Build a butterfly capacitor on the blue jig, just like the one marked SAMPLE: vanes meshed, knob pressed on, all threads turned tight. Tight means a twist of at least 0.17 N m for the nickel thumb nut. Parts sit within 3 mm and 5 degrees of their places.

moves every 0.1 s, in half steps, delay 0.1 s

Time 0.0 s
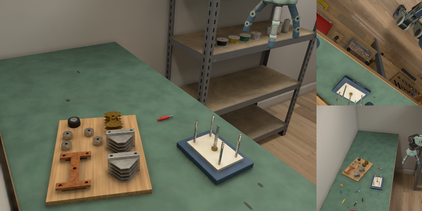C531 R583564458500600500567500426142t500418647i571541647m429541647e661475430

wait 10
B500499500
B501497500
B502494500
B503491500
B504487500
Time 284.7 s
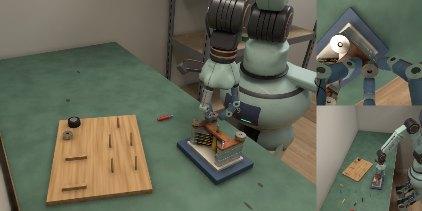C531 R538601407500600501567500574024t500481647i517510647m482510647e570478461

R500500500500562500500t500505500i499500500
R500500500500600500500t500500499i499500499m502499500
R500500500500616500500t500504498i493497497m504497498
R500500500500618500500t500507496i488494494m508494495
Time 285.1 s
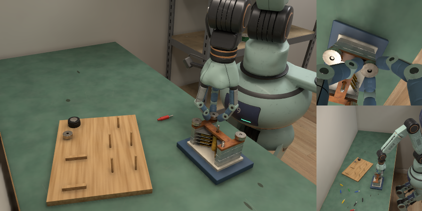C531 R538601407500600500596500528022t500482647i517509647m485510647e570478461

R500500500500618500500t500510496i487493494m510491494
R500500500500618500500m510491494
R500498500500618500500
R500498500500618500500
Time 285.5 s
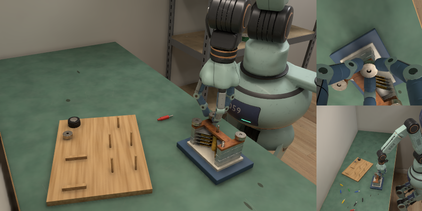C531 R538601407500600500582500443019t500482647i515509647m486509647e570478461

R500500500500620500500i490493495
R500500500500618500500
R500498500500618500500
R500498500500618500500
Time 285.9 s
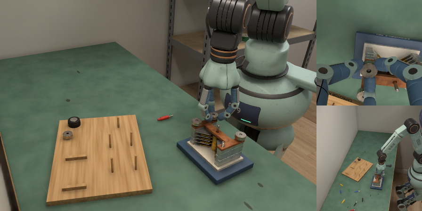C531 R538601407500600500506500400019t500482647i515508647m485509647e570478461

R500498500500618500500
R500498500500620500500
R500498500500618500500
R500498500500618500500
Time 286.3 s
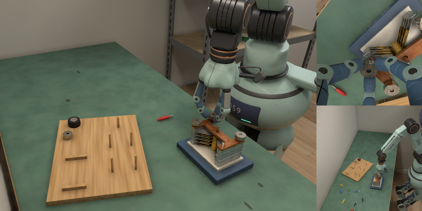C531 R538601407500600501426500433019t500482647i515508647m485509647e570478461

R502498500500620500500m509491494
R502498500500616500500
R502498500500618500500
R502498500500618500500
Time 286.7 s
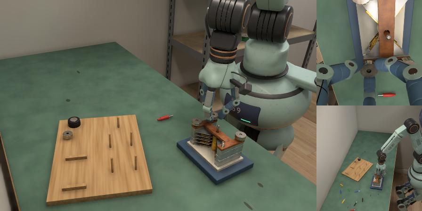C531 R538601408500600501401500516019t500482647i515509647m485509647e570478461

R500498500500620500500
R500498498500618500500
R502498498500618502500
R502498498500618502500i491492495m510490493
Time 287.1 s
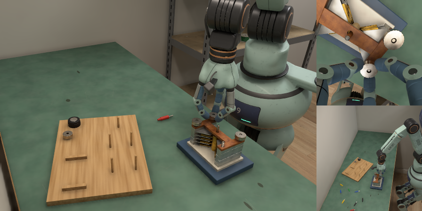C531 R538601408501600501452500588019t500483647i515509647m485509647e570478461

R502498498500618500500
R500498498500612500500
R500498498500568500500
hold
